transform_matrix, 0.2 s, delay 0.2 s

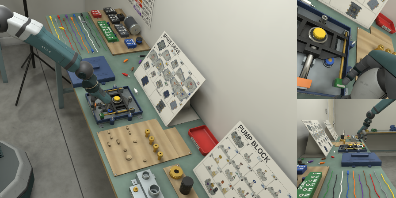R 431 548 66, -14 -20 -97, 56 79 -25, 14, tips 15 27 124, 15 68 126, 6 44 75. Base. Camera 1372 72 1109, -58 47 -67, 53 84 12
matrix: -0.815 0.562 -0.143 0.431 0.580 0.790 -0.201 0.548 0.000 -0.247 -0.969 0.066; gripper: 0.014; thumb: 0.015 0.027 0.124; index: 0.015 0.068 0.126; middle: 0.006 0.044 0.075
base: 0.000 0.000 0.000

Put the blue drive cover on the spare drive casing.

matrix: -0.815 0.562 -0.143 0.430 0.580 0.790 -0.201 0.548 0.000 -0.247 -0.969 0.085; gripper: 0.013
